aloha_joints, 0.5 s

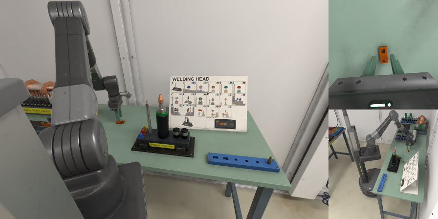R joints -4 56 79 0 45 105, 611 -26 42, 0 0 -100, -98 19 0, 35. Torso joints 495. Base. Camera -247 -154 504, 87 -16 -46, -22 -97 -6
[-0.071, 0.977, 1.385, -0.001, 0.777, 1.833, 0.32, 0.495, 0.000, 0.000, 0.000]

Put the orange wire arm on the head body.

[-0.074, 1.029, 1.385, -0.001, 0.725, 1.828, 0.32, 0.495, 0.000, 0.000, 0.000]
